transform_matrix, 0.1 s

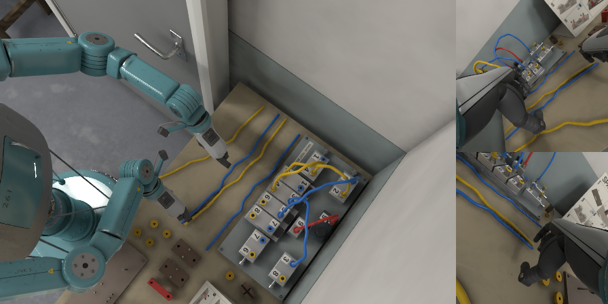R 490 -12 36, 0 0 -100, 71 -70 0, 35, tips 15 12 111, 15 81 112, 7 44 74. L 600 126 138, 0 0 -100, -75 66 0, 35, tips 15 -13 111, 15 -81 112, 6 -43 75. Base. Camera 663 -204 1406, -2 26 -97, 100 3 -1
right matrix: 0.704 0.710 -0.002 0.490 0.710 -0.704 0.001 -0.012 0.000 -0.002 -1.000 0.036; gripper: 0.035; thumb: 0.015 0.012 0.111; index: 0.015 0.081 0.112; middle: 0.007 0.044 0.074
left matrix: -0.664 -0.748 -0.002 0.600 -0.748 0.664 -0.002 0.126 0.003 0.000 -1.000 0.138; gripper: 0.035; thumb: 0.015 -0.013 0.111; index: 0.015 -0.081 0.112; middle: 0.006 -0.043 0.075
base: 0.000 0.000 0.000

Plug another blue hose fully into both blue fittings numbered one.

right matrix: 0.710 0.704 -0.002 0.498 0.704 -0.710 0.001 -0.010 0.000 -0.002 -1.000 0.032; middle: 0.007 0.043 0.074
left middle: 0.006 -0.044 0.074
